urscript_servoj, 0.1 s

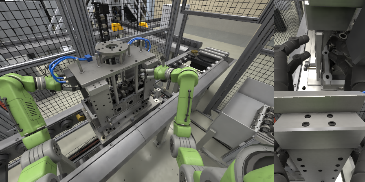R joints 16 18 29 101 74 -98 97, 670 -182 454, 84 48 -26, 50 -87 0, 110, tips 18 -63 146, 18 63 146, -18 63 146, -18 -63 146. L joints 25 37 20 79 117 -128 90, 652 207 430, 46 -81 -37, -87 -49 0, 38, tips 18 27 146, 18 -27 147, -18 -27 147, -18 27 147. Torso joints 601. Base. Head -11 42. Camera 117 -14 797, 73 -14 -67, -18 -98 0
servoj([0.2737, 0.3103, 0.5054, 1.7679, 1.2936, -1.7160, 1.7002]) # right
rq_move(33) # right
set_thumb([0.018, -0.063, 0.146]) # right
set_index([0.018, 0.063, 0.146]) # right
set_middle([-0.018, 0.063, 0.146]) # right
set_ring([-0.018, -0.063, 0.146]) # right
servoj([0.4354, 0.6431, 0.3458, 1.3741, 2.0436, -2.2332, 1.5665]) # left
rq_move(179) # left
set_thumb([0.018, 0.027, 0.146]) # left
set_index([0.018, -0.027, 0.147]) # left
set_middle([-0.018, -0.027, 0.147]) # left
set_ring([-0.018, 0.027, 0.147]) # left
set_torso([0.601])
set_base([0.000, 0.000, 0.0000])
set_head([-0.1846, 0.7346])

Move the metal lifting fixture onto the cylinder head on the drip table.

servoj([0.2747, 0.3093, 0.5052, 1.7688, 1.2943, -1.7156, 1.6995]) # right
rq_move(61) # right
set_thumb([0.018, -0.053, 0.146]) # right
set_index([0.018, 0.054, 0.146]) # right
set_middle([-0.018, 0.054, 0.146]) # right
set_ring([-0.018, -0.054, 0.146]) # right
servoj([0.4340, 0.6431, 0.3486, 1.3755, 2.0408, -2.2370, 1.5750]) # left
rq_move(197) # left
set_thumb([0.018, 0.022, 0.146]) # left
set_index([0.018, -0.022, 0.147]) # left
set_middle([-0.018, -0.022, 0.147]) # left
set_ring([-0.018, 0.022, 0.147]) # left
set_base([0.000, 0.000, 0.0001])
set_head([-0.1861, 0.7350])
